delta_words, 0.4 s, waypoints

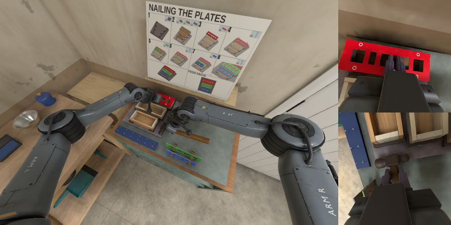R -4 645 289, -29 95 13, 42 1 91, 25. L -71 634 523, 26 77 58, 91 0 -41, 10. Base. Head 8 58. Camera 728, 0 85 53, 100 0 0

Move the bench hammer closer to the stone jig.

R left 2 down 4 away 1 tipaway 2 tipleft 4 close 24 L right 0 tipaway 0 close 10 B500500500 E497503
